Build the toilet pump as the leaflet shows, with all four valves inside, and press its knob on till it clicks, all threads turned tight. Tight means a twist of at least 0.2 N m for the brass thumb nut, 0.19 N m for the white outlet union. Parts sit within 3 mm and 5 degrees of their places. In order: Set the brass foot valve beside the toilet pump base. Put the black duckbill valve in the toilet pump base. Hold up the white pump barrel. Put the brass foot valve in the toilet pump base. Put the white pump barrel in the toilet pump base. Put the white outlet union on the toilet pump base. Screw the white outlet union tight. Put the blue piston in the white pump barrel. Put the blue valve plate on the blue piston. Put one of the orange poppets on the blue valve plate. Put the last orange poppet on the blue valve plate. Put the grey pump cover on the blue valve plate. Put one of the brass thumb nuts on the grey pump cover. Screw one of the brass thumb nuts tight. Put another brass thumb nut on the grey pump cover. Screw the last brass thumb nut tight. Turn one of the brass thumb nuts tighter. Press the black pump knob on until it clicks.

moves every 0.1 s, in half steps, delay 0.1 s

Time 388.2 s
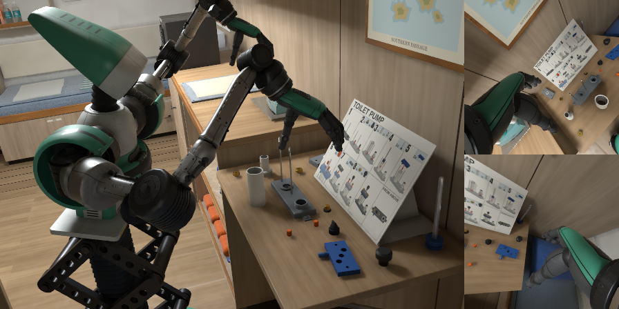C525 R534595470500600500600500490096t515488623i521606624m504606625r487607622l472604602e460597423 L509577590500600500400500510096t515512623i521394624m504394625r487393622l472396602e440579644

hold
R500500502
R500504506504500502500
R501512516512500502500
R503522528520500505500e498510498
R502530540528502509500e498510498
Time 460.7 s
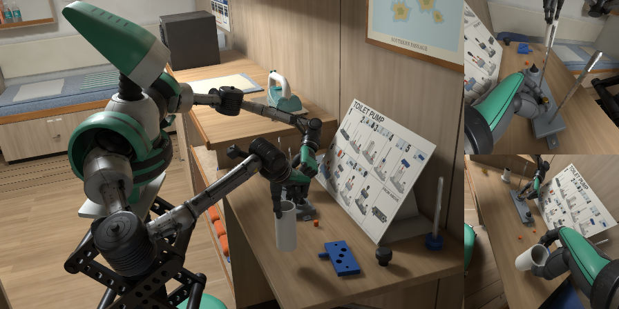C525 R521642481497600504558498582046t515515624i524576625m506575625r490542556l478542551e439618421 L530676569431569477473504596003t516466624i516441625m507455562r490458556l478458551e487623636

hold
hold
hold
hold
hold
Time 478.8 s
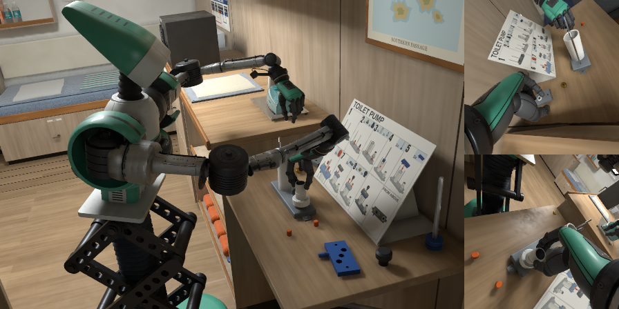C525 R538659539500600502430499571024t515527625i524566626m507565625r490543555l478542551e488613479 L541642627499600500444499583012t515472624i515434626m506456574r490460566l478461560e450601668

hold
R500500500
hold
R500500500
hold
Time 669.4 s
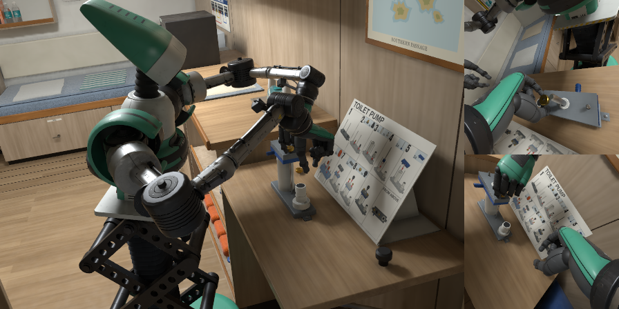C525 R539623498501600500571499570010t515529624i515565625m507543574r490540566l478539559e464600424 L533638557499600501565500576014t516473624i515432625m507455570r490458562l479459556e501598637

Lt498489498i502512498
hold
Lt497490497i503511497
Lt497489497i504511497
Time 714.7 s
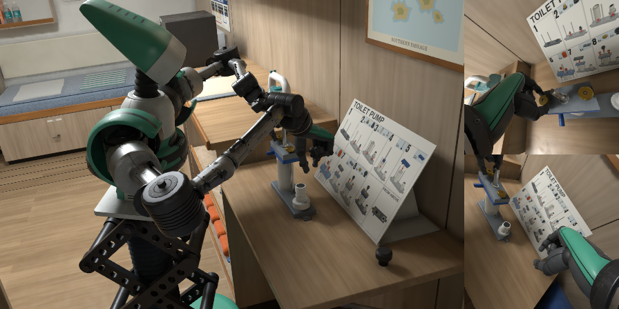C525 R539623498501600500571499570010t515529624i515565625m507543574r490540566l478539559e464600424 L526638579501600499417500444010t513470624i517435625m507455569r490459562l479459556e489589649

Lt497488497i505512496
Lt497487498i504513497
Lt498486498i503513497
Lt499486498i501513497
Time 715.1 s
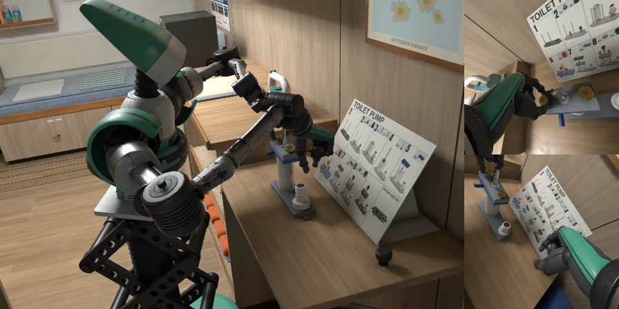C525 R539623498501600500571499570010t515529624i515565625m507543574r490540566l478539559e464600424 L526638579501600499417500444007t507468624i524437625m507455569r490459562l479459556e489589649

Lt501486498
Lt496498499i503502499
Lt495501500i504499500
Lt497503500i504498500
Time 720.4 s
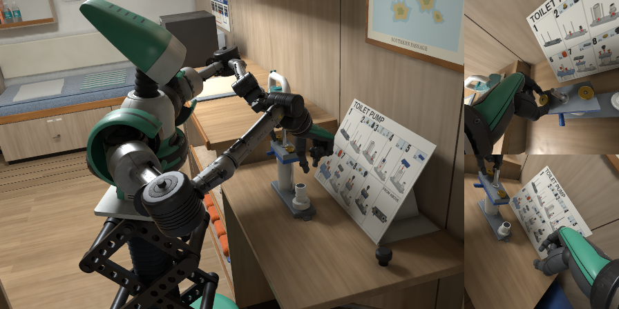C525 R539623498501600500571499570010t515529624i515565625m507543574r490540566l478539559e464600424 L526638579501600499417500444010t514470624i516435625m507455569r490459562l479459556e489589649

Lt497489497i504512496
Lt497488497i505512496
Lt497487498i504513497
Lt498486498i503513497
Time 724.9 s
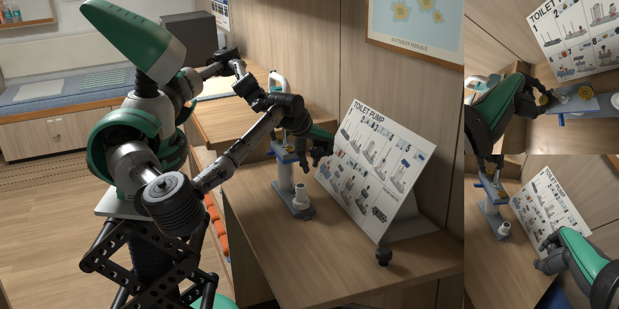C525 R539623498501600500571499570010t515529624i515565625m507543574r490540566l478539559e464600424 L526638579501600499417500444004t504466624i527439625m507455569r490459562l479459556e489589649

Lt497499500i503502500
Lt495501500i504499500
Lt497502500i503498499
Lt502505500i498495500
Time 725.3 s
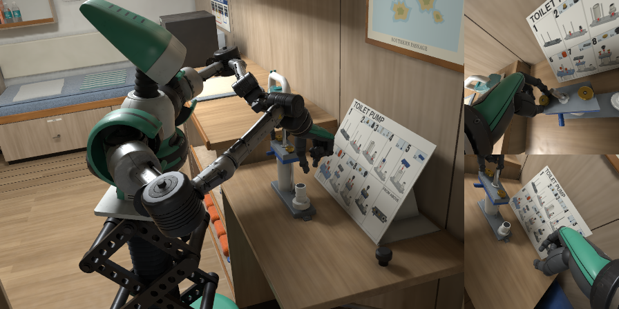C525 R539623498501600500571499570010t515529624i515565625m507543574r490540566l478539559e464600424 L526638579501600499417500444003t500466624i530440625m507455569r490459562l479459556e489589649

Lt509507500i492492500
Lt514508500i487493500
Lt513504499i488496499
Lt508499499i492502499
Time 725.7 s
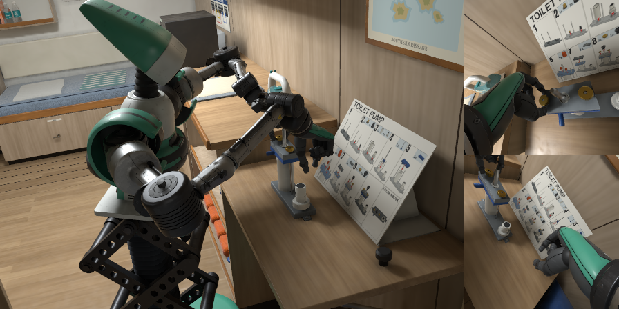C525 R539623498501600500571499570010t515529624i515565625m507543574r490540566l478539559e464600424 L526638579501600499417500444015t510473624i521432625m507455569r490459562l479459556e489589649

Lt503492499i497509499
Lt501488498i500512498
Lt499489498i502512498
Lt498490497
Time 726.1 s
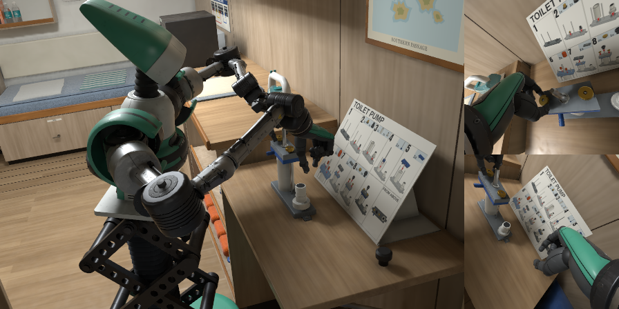C525 R539623498501600500571499570010t515529624i515565625m507543574r490540566l478539559e464600424 L526638579501600499417500444010t515470624i515435625m507455569r490459562l479459556e489589649

Lt497489497i503511497
Lt497489498i504511497
Lt497488498i505512497
Lt497487498
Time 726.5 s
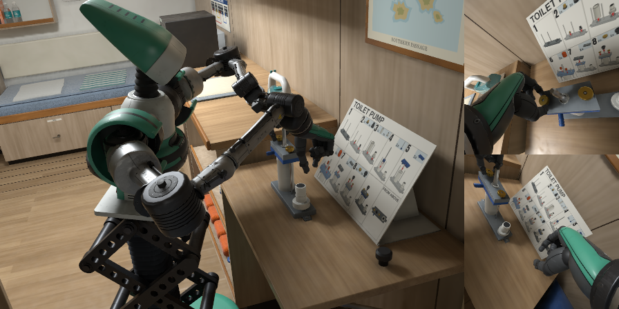C525 R539623498501600500571499570010t515529624i515565625m507543574r490540566l478539559e464600424 L526638579501600499417500444009t511470624i519436625m507455569r490459562l479459556e489589649

Lt497486498i503513497
Lt499486498i502513497
Lt500486498
Lt497497499i503503499
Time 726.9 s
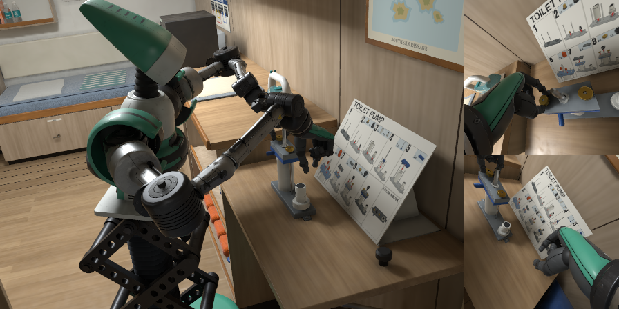C525 R539623498501600500571499570010t515529624i515565625m507543574r490540566l478539559e464600424 L526638579501600499417500444004t504466624i526439625m507455569r490459562l479459556e489589649

Lt496501499i504500499
Lt496502500i504498500
Lt499504500i500496500
Lt506507500i494493500
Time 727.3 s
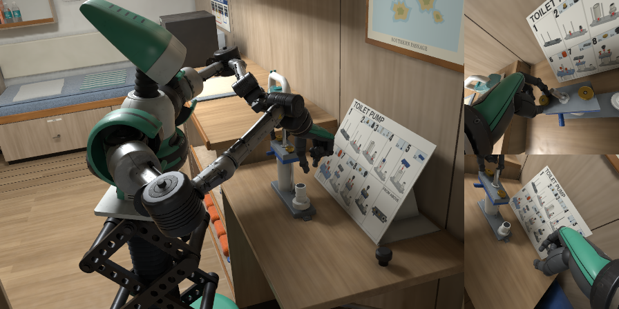C525 R539623498501600500571499570010t515529624i515565625m507543574r490540566l478539559e464600424 L526638579500600499417500444004t499466624i531439625m507455569r490459562l479459556e489589649

Lt512508500i488493500
Lt514506500i486495500
Lt510501500i491500500
Lt505494499i496506499
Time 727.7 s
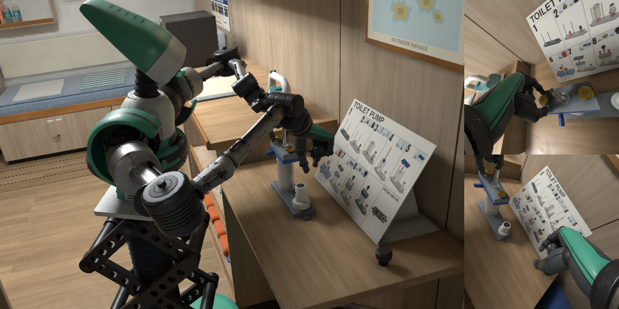C525 R539623498501600500571499570010t515529624i515565625m507543574r490540566l478539559e464600424 L526638579501600499417500444016t512474624i518431625m507455569r490459562l479459556e489589649

Lt502489498i500512498
Lt502488498i501512498
Lt499489497i502511497
Lt498489498i503511497
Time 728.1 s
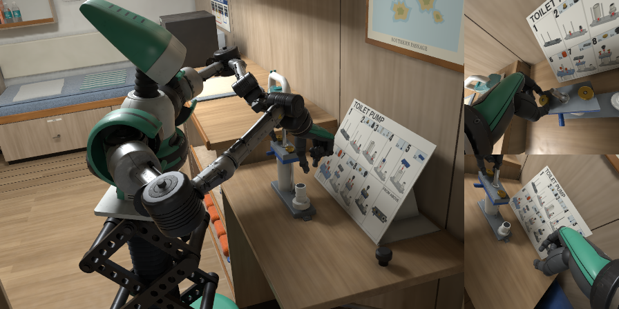C525 R539623498501600500571499570010t515529624i515565625m507543574r490540566l478539559e464600424 L526638579501600499417500444010t515470624i515435625m507455569r490459562l479459556e489589649

Lt497489497i504511496
Lt497488498i505512497
Lt497487498i504512497
Lt497486498i503513497
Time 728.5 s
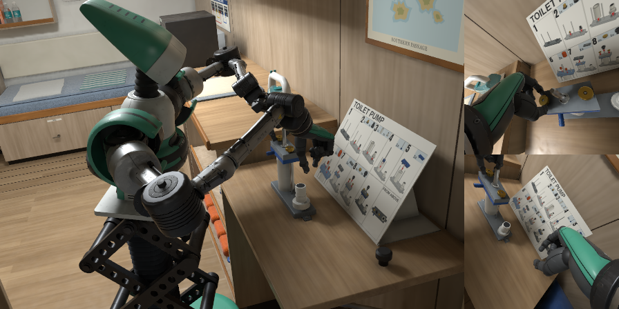C525 R539623498501600500571499570010t515529624i515565625m507543574r490540566l478539559e464600424 L526638579501600499417500444008t509469624i522437625m507455569r490459562l479459556e489589649

Lt499486498i502513497
Lt500486498
Li500512497
Lt496499499i503501499
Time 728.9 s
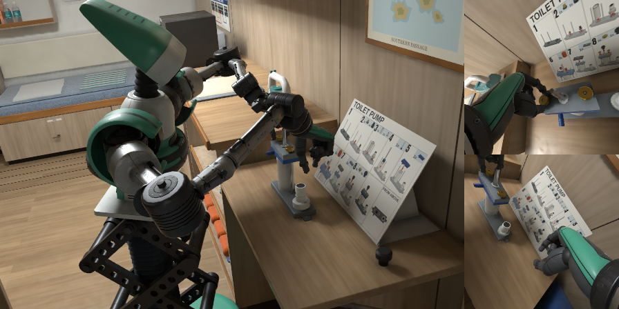C525 R539623498501600500571499570010t515529624i515565625m507543574r490540566l478539559e464600424 L526638579501600499417500444003t503465624i527440625m507455569r490459562l479459556e489589649

Lt496502499i505499499
Lt497504500i502497500
Lt503507500i497494500
Lt510508500i491492500
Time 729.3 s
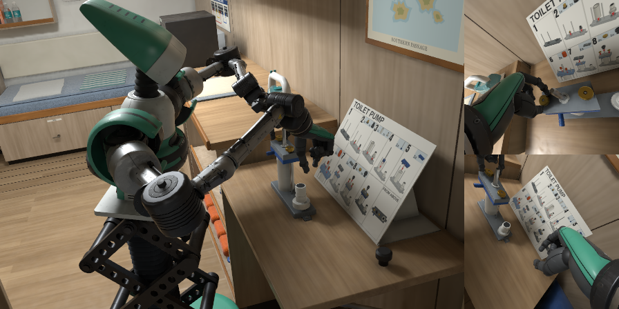C525 R539623498501600500571499570010t515529624i515565625m507543574r490540566l478539559e464600424 L526638579501600499417500444005t499467624i531438625m507455569r490459562l479459556e489589649

Lt514507500i486493500
Lt512503500i489498500
Lt507497499i493504499
Lt503490498i498510498
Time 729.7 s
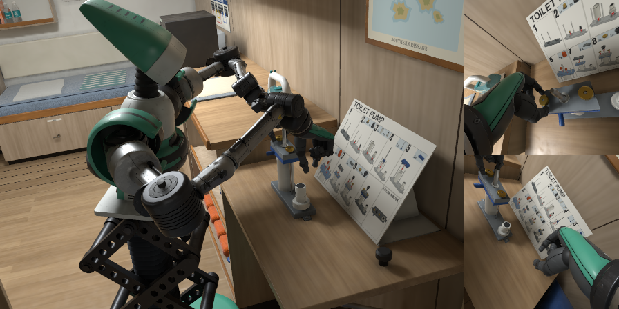C525 R539623498501600500571499570010t515529624i515565625m507543574r490540566l478539559e464600424 L526638579501600499417500444014t515473624i516433625m507455569r490459562l479459556e489589649

Lt502487498i501512498
Lt499489498i502512498
Lt498489498
Lt497489498i503511497
Lt497488497i504512496
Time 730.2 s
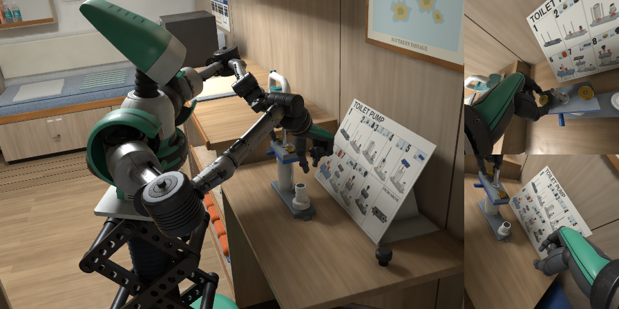C525 R539623498501600500571499570010t515529624i515565625m507543574r490540566l478539559e464600424 L526638579501600499417500444010t514470624i516435625m507455569r490459562l479459556e489589649

Lt497487497i505512496
Lt497486498i505513497
Lt498486498i504513497
Lt500486498i502513497
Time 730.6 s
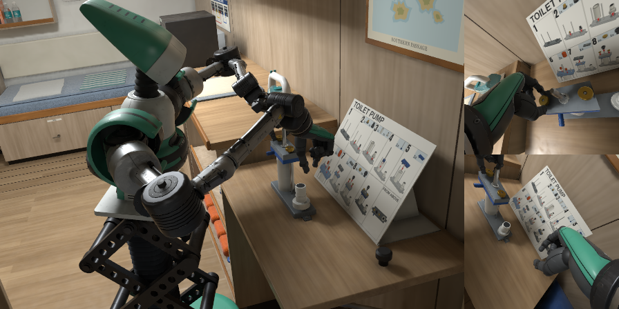C525 R539623498501600500571499570010t515529624i515565625m507543574r490540566l478539559e464600424 L526638579501600499417500444007t506468624i523437625m507455569r490459562l479459556e489589649

Lt502487498i500513497
Lt497498500i502502500
Lt496501500i504499500
Lt496503500i503498500
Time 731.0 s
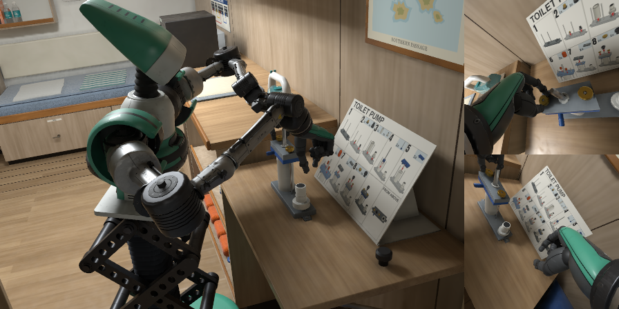C525 R539623498501600500571499570010t515529624i515565625m507543574r490540566l478539559e464600424 L526638579501600499417500444002t501465624i528440625m507455569r490459562l479459556e489589649

Lt501505500i500496500
Lt507508500i493493500
Lt513508500i487493500
Lt514506499i487495499
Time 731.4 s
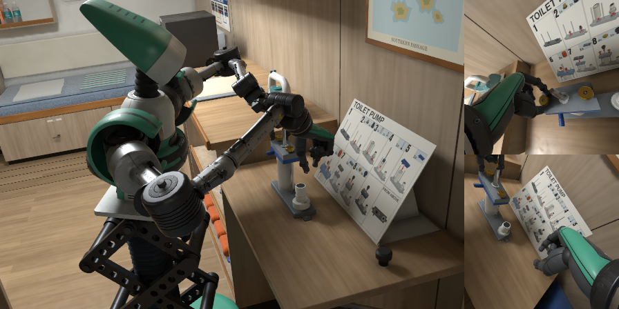C525 R539623498501600500571499570010t515529624i515565625m507543574r490540566l478539559e464600424 L526638579501600499417500444009t502469624i528436625m507455569r490459562l479459556e489589649

L500500500t509500499i491501499
Lt504493498i497507498
Lt501487498i500512498
Lt499488498i502512498
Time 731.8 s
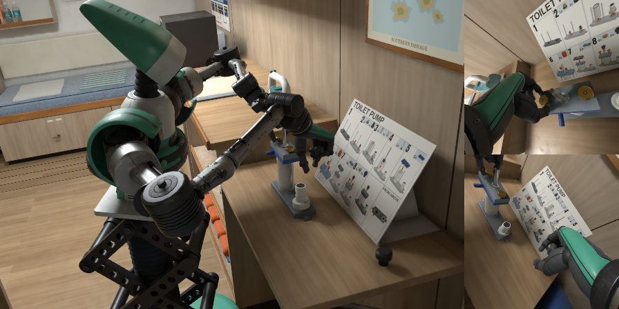C525 R539623498501600500571499570010t515529624i515565625m507543574r490540566l478539559e464600424 L526638579501600499417500444013t515472623i515434624m507455569r490459562l479459556e489589649

hold
Lt498489498i503511497
Lt498489498i504512497
Lt497488498i505512497
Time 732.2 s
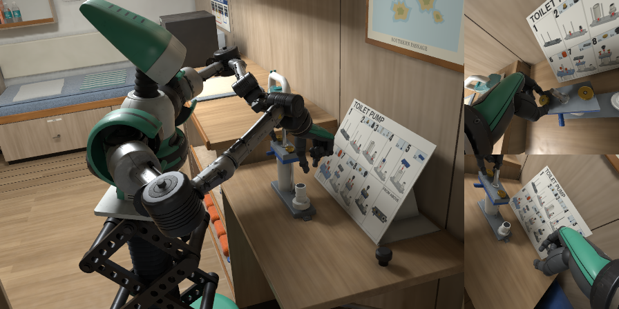C525 R539623498501600500571499570010t515529624i515565625m507543574r490540566l478539559e464600424 L526638579501600499417500444010t513470624i517435625m507455569r490459562l479459556e489589649

Lt496487498i504513497
Lt497486497i503513496
Lt498486497i502513496
Lt500486498i501513497
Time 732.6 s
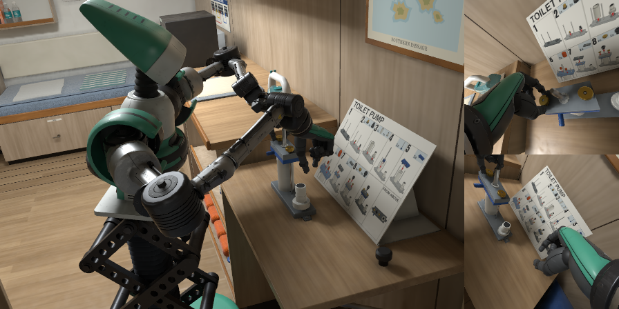C525 R539623498501600500571499570010t515529624i515565625m507543574r490540566l478539559e464600424 L526638579501600499417500444005t505467624i525438625m507455569r490459562l479459556e490589649

Lt497497500i503503500
Lt497500500i504500500
Lt496502500i504498500
Lt498503500i501497499
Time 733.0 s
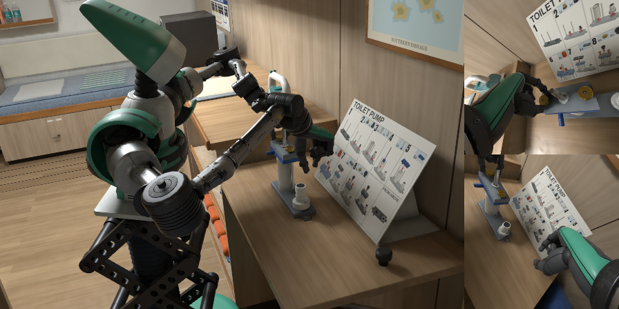C525 R539623498501600500571499570010t515529624i515565625m507543574r490540566l478539559e464600424 L526638579501600499417500444003t501465624i529439625m507455569r490459562l479459556e490589649

Lt504506500i496494500
Lt511508500i489493500
Lt515507500i487494500
Lt511502500i489499500
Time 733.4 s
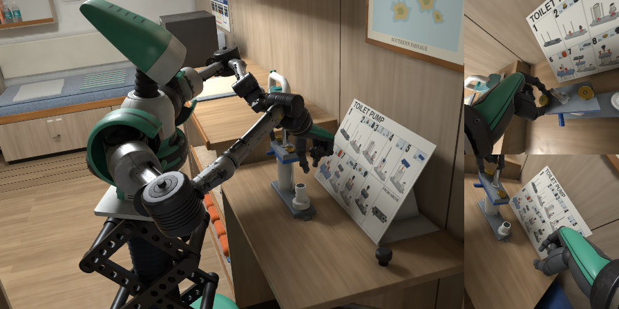C525 R539623498501600500571499570010t515529624i515565625m507543574r490540566l478539559e464600424 L526638579501600499417500444015t509473624i521432625m507455569r490459562l479459556e489589649

Lt506495499i495505499
Lt502489498i499511498
Lt501487497i501512497
Lt499489498i502511498
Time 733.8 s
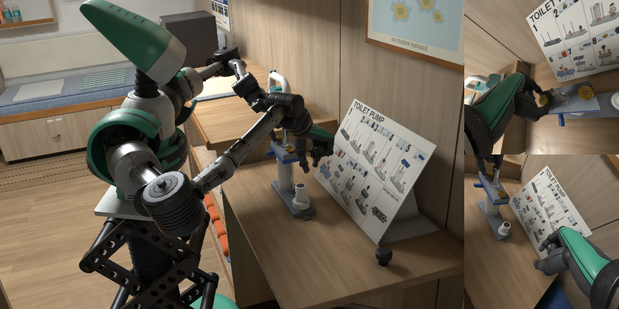C525 R539623498501600500571499570010t515529624i515565625m507543574r490540566l478539559e464600424 L526638579501600499417500444010t515470624i515435625m507455569r490459562l479459556e489589649

Lt498489497
Lt498489497i504511497
Lt497488497
Lt496488498i504512497
Lt497487498i504513497
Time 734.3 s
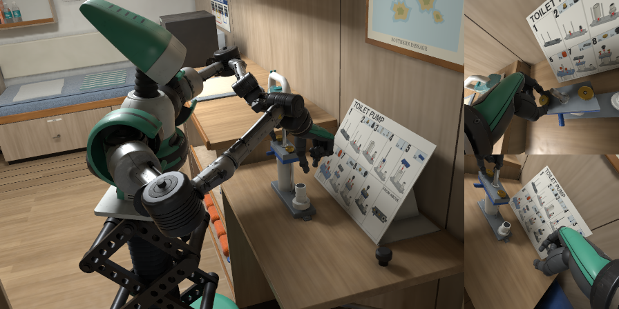C525 R539623498501600500571499570010t515529624i515565625m507543574r490540566l478539559e464600424 L526638579501600499417500444009t511470624i519436625m507455569r490459562l479459556e489589649

Lt498486498i504513497
Lt499486498i502513497
Lt501486498i499513496
Lt496498499i502502499
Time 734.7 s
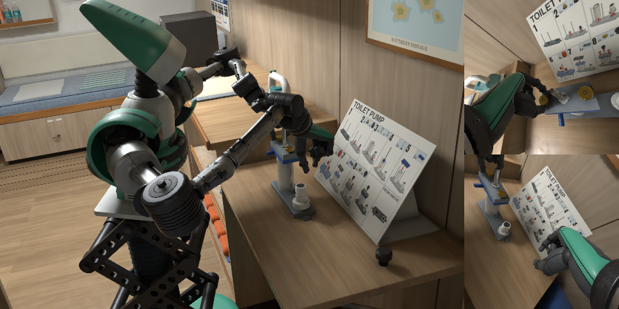C525 R539623498501600500571499570010t515529624i515565625m507543574r490540566l478539559e464600424 L526638579501600499417500444003t503465624i527440625m507455569r490459562l479459556e490589649

Lt495501500i504499500
Lt497503500i503497500
Lt502505500i499495500
Lt509507500i492493500
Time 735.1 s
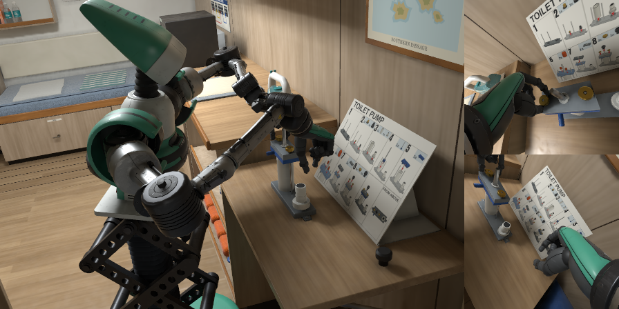C525 R539623498501600500571499570010t515529624i515565625m507543574r490540566l478539559e464600424 L526638579501600499417500444006t499467624i530438625m507455569r490459562l479459556e489589649

Lt514508500i487493500
Lt513504500i488497500
Lt508499499i492502499
Lt504492498i498509498
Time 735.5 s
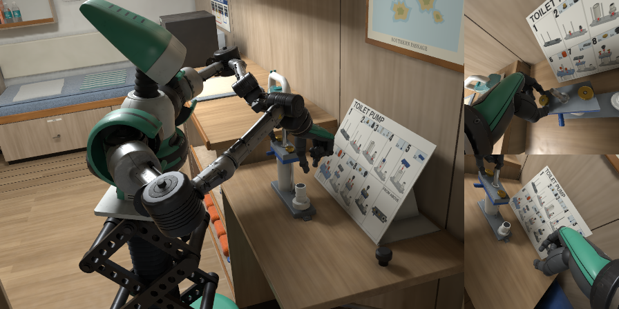C525 R539623498501600500571499570010t515529624i515565625m507543574r490540566l478539559e464600424 L526638579501600499417500444014t514473624i516432625m507455569r490459562l479459556e489589649

Lt502488498i500512498
Lt499489498i502512498
Lt498489498
Li503511497
Lt497489497i503511496
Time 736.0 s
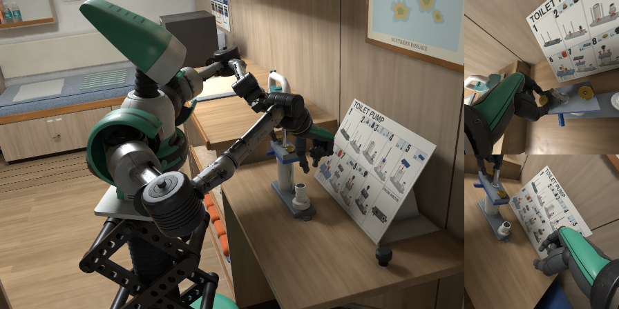C525 R539623498501600500571499570010t515529624i515565625m507543574r490540566l478539559e464600424 L526638579501600499417500444010t514470624i516435625m507455569r490459562l479459556e489589649

Lt496488497i504512496
Lt496487498i504512497
Lt497486498i504513497
Lt499485498i503513497
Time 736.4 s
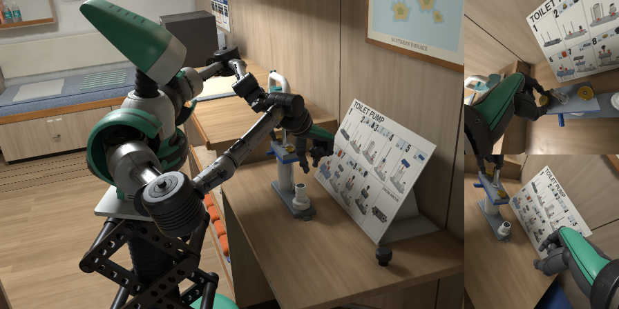C525 R539623498501600500571499570010t515529624i515565625m507543574r490540566l478539559e464600424 L526638579501600499417500444008t508469624i522437625m507455569r490459562l479459556e489589649

Li501513497
Lt497497500i503503500
Lt496500500i504500500
Lt496502500i504499499
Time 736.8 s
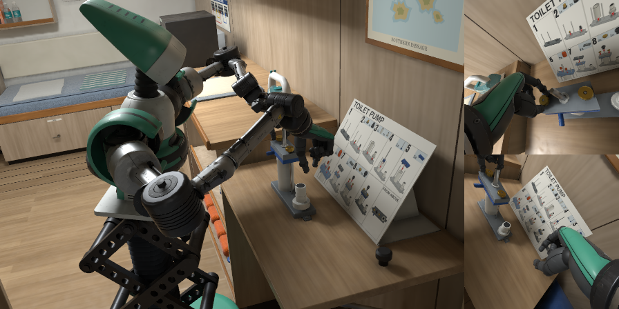C525 R539623498501600500571499570010t515529624i515565625m507543574r490540566l478539559e464600424 L526638579501600499417500444003t503465624i528440625m507455569r490459562l479459556e489589649

Lt499504499i500496499
Lt506507500i494493500
Lt512508500i488492500
Lt514506500i486495500
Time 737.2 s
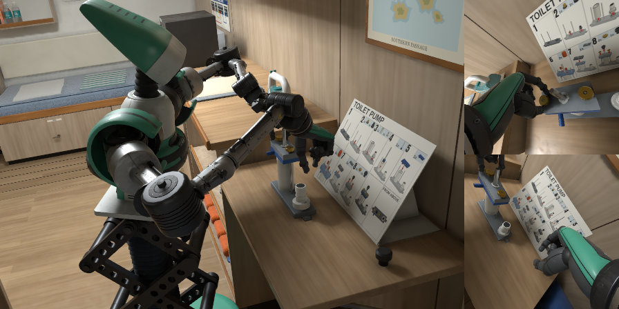C525 R539623498501600500571499570010t515529624i515565625m507543574r490540566l478539559e464600424 L526638579501600499417500444010t503470624i527435625m507455569r490459562l479459556e489589649

Lt510501499i490500499
Lt505494499i496506499
Lt502489498i500511498
Lt501488498i501512498
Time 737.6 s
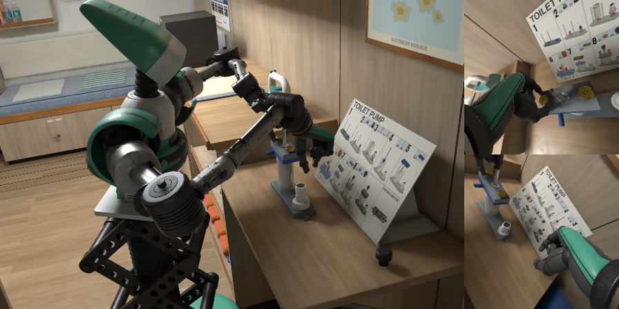C525 R539623498501600500571499570010t515529624i515565625m507543574r490540566l478539559e464600424 L526638579501600499417500444012t515471623i515434624m507455569r490459562l479459556e489589649

Lt499489498i502511498
Lt498489498i503511498
Lt497489497i504511497
Lt496488497i504512497
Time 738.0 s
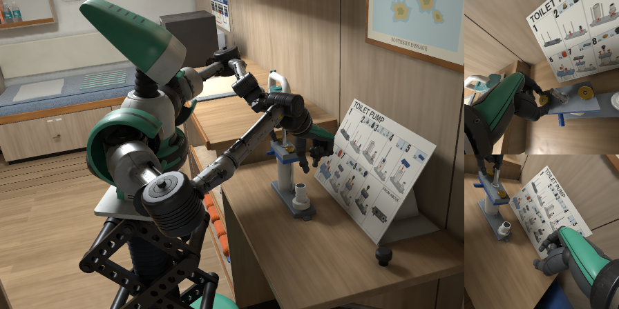C525 R539623498501600500571499570010t515529624i515565625m507543574r490540566l478539559e464600424 L526638579501600499417500444010t513470624i517435625m507455569r490459562l479459556e489589649

Lt497487497i505512496
Lt497486498i504513497
Lt499486498i503513497
Lt500486498
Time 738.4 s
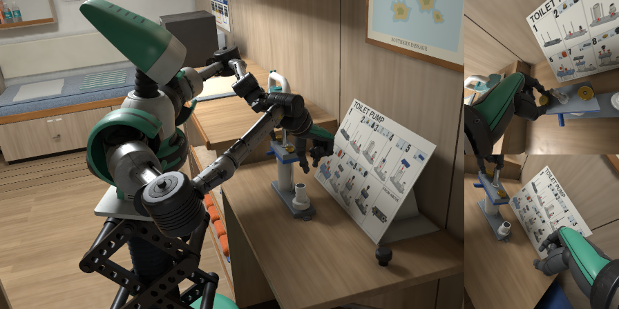C525 R539623498501600500571499570010t515529624i515565625m507543574r490540566l478539559e464600424 L526638579501600499417500444006t506467624i524438625m507455569r490459562l479459556e489589649

Li499512496
Lt497499500i503501500
Lt495502500i504498500
Lt497504500i502497500
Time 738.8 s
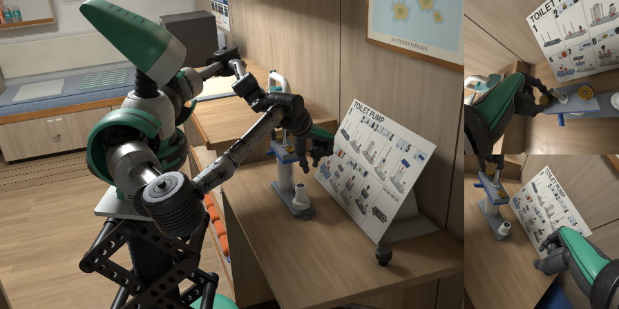C525 R539623498501600500571499570010t515529624i515565625m507543574r490540566l478539559e464600424 L526638579501600499417500444001t502464624i528441625m507455569r490459562l479459556e490589649

Lt503506500i497494500
Lt510508500i490493500
Lt515507500i487493500
Lt512503500i489497500
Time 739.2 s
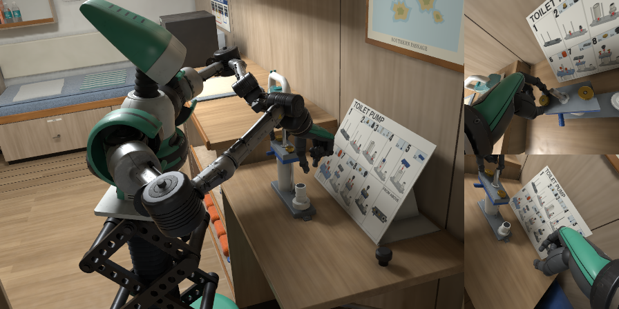C525 R539623498501600500571499570010t515529624i515565625m507543574r490540566l478539559e464600424 L526638579501600499417500444012t506471624i524433625m507455569r490459562l479459556e489589649

Lt507497499i494503499
Lt503491498i498510498
Lt502487497i501513497
Lt499489498i502512498
